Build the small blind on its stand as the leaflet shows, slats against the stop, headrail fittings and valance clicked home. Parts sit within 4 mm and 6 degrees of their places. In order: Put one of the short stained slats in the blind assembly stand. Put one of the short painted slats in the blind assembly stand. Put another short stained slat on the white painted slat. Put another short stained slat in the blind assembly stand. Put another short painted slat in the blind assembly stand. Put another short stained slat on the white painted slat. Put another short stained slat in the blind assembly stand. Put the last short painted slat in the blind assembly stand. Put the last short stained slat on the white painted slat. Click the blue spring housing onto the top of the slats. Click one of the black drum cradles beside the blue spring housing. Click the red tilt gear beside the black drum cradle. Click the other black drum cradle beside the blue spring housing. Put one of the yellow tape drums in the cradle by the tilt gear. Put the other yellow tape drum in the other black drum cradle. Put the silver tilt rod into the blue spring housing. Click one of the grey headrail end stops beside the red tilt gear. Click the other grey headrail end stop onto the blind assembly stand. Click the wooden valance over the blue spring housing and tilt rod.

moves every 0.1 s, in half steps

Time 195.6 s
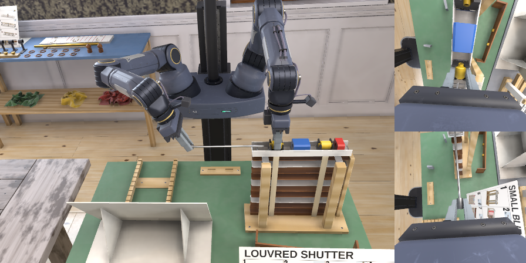C537 R482677468547588497494500400014e410639533 L550676463500600500493500400025e552596539

hold
L501500504499500501511
hold
hold
hold
L501498501
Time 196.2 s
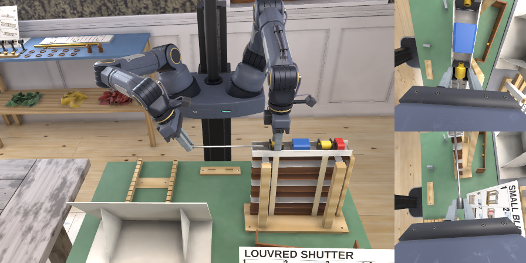C537 R482677468547588497494500400014e410639533 L550676463499600499493499400036e552595539

hold
L500488503500500500526
L500468506
L498464528
L495480563
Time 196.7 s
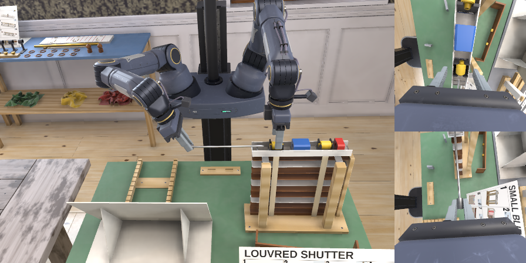C537 R482677468547588497494500400014e410639533 L550671464499600499493499400062e552593542

L492498593
L491508602
L492510596
L494508580
L497506559
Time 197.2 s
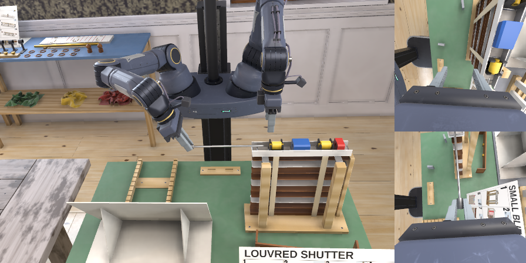C537 R482677468547588497494500400014e410639533 L548673487499600499493499400062e557582559

L499506541
L500502524
L501500513
L501498507
hold
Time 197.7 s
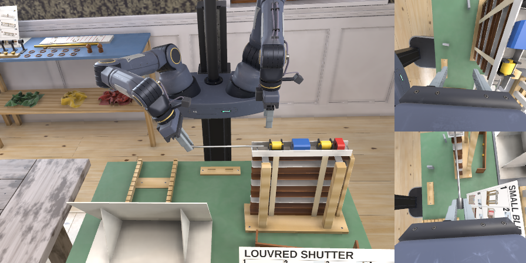C537 R482677468547588497494500400014e410639533 L548674493499600499493499400062e559580564

hold
L500500503
hold
R504498502 L501512507
R511496498 L505532514
R520496498 L507560523500502500500
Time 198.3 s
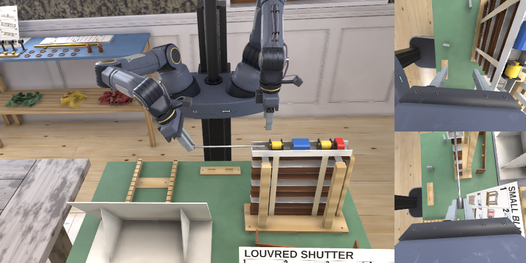C537 R484677467547588497493500400014e411639532 L549678495499600499493499400062e559580563

R526496499 L510584532
R527498500 L511598539500504500500
R528498502 L512602540
R534498502 L512604540500504500500
R540500499 L511602539
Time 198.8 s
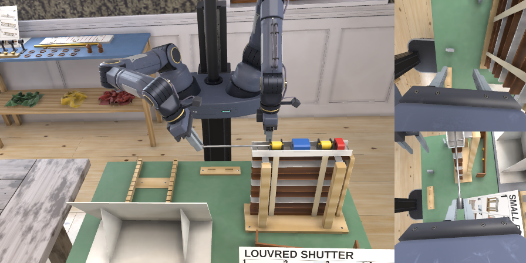C537 R491677467547588497493500400014e415638530 L551704504499600500490500400062e557584555

R547500498 L511602539500504500500
R550498499 L511602539499504499500
R549498501 L511600539499504499500
R551498500 L511602539500504500500
R550498499 L510586532
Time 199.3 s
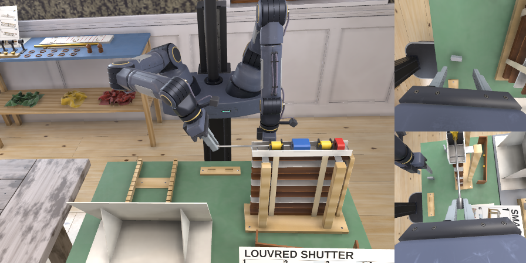C537 R504677466547588497493500400014e424638526 L554731514500600500487500401062e555596539

R551498500 L507564526500502500500
R548498500 L503536516
R548498500 L501516510
R550498499
R550500499 L501500501
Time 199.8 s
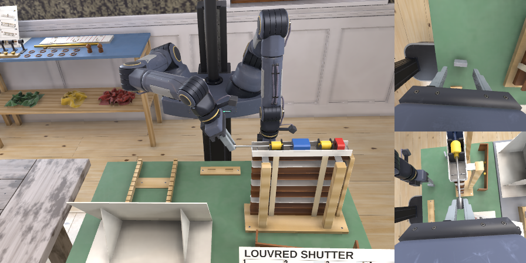C537 R517677465547588497494500400014e435638523 L555739516500600500486500401062e555603532

R548498500
R548498500
R548498500 L499498501
R551498500
R548498500
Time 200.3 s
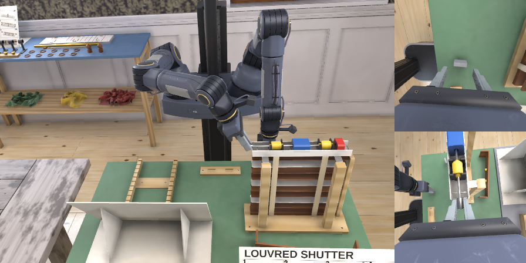C537 R530677464547588497494500400014e447638521 L555739516500600500486500401062e555603531

R547498501
R540498499
R533498500
R527500500
R520498501
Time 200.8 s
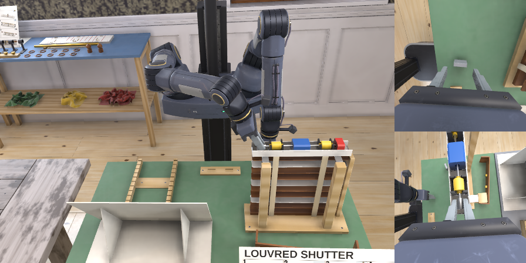C537 R540677463547588497494500400014e457638520 L555739516500600500486500401062e555603532

R514498501
R510498502
hold
hold
R500498503
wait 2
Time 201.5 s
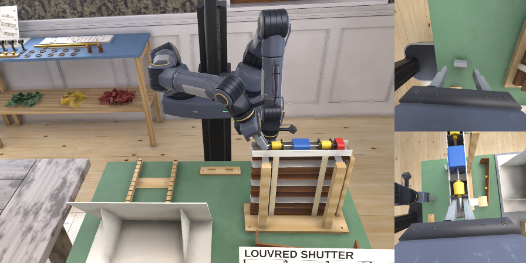C537 R542677463547588497494500400014e460638520 L555739516500600500486500401062e555603532

hold
hold
L497498503
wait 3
R500498503500502500510 L496516501
R500498503500502500505 L496534501500502500500
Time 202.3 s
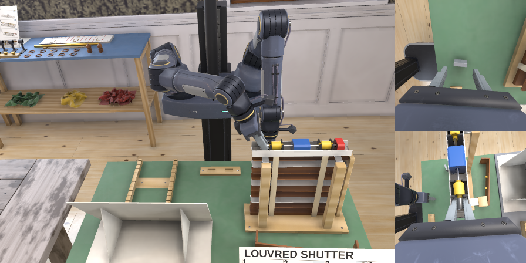C537 R542677463547588497493500400014e460638520 L555740516500600500486500401062e555604531

L497544500
R497500503 L499540501
L499536501
L499532501
L500518503
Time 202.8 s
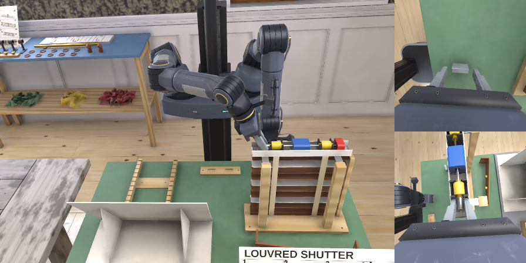C537 R542677463547588497493500400019e460638520 L554750516500600500485500401062e554614524

L500504503
hold
L500498500499500499460
L500498500499500499460
R499498501 L499498501500500500460
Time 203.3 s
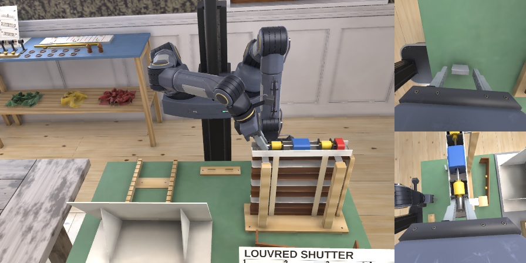C537 R541677463547588497493500400019e460638520 L554751516500600500485500401062e554614523

hold
L499500501500500500460
L499500501500500500460
L499500501500500500490
L499500501500500500490
L499498501500500500490
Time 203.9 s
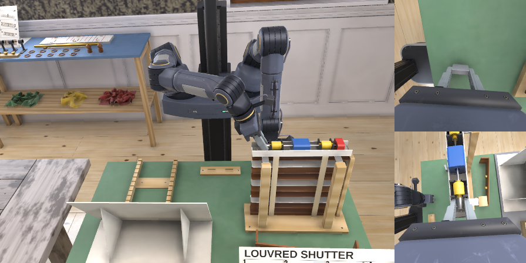C537 R542677463547588497493500400019e460638520 L554751516500600500485500401039e554614523

hold
L500500503
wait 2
R490482504 L500476503
R481466506499500499530 L503448500
R473456508 L513422488
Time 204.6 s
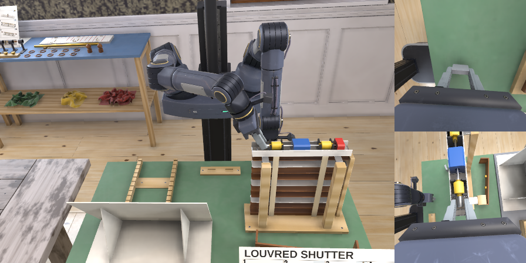C537 R540674463547588497493500400019e458637521 L555746516500600500485500401039e554610526

R464458514 L527410476
R446466530 L540404464500498500500e539434562
R429478547 L545406460e542444559
R416484559 L546408459500498500500
R413486564 L545408457499498499500
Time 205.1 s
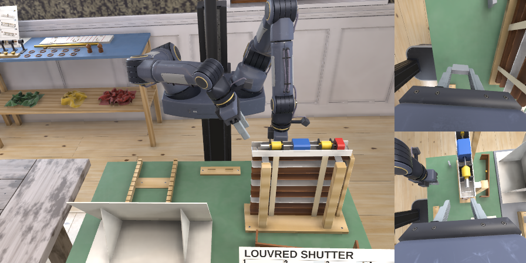C537 R525667472547588496492499400049e439631524 L564723507500600500486500401039e563593542

R411488566 L546408459499498499500
R411488566 L546408459500496500500
R413488564 L546410459
R413488564501498501500 L546410459
R411488566e415496555 L548408457500498500500
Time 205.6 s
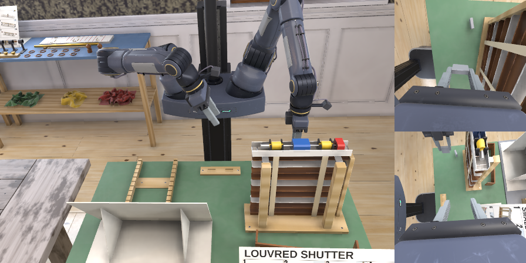C537 R503664488547588496493499400049e413627536 L577699495500600500488500401039e569587553

R413488567 L546410459
R411488566 L546408459500498500500
R413488564 L545410460499498499500
R413488564 L546410459499498499500
R414488563 L546414459500498500500
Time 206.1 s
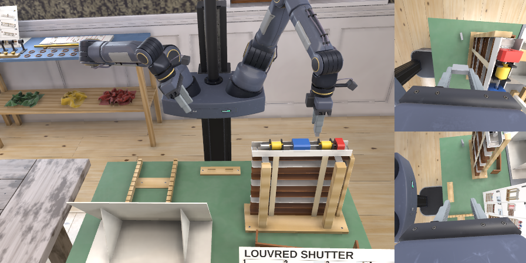C537 R480661505547588496493499400049e392626555 L589675484500600500490500400039e572586555

R416488562 L547422447500498500500
R417488560 L550436433500496500500
R438490547 L544470420
R459494532 L540500413
R478496517 L531520427
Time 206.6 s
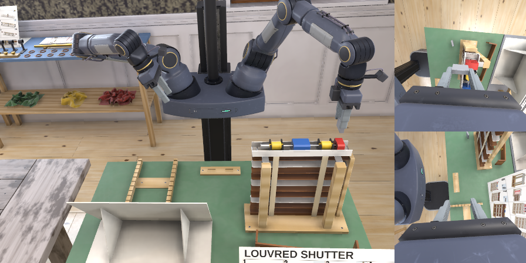C537 R462659518547588496493499400049e381627573 L600662466500600500492500400039e574598540

R490498509 L520526450499498499500
L510526478
L503524495
L501518501
hold
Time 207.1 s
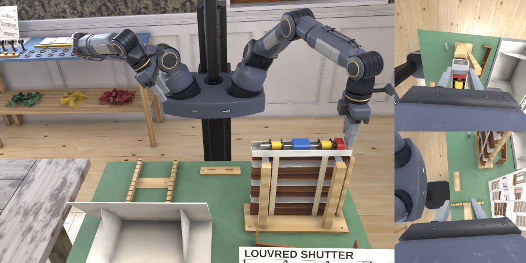C537 R461659519547588496493500400049e380627575 L603668459500600500493500400039e576605533

L499502501
hold
R500498503 L500500503
hold
hold
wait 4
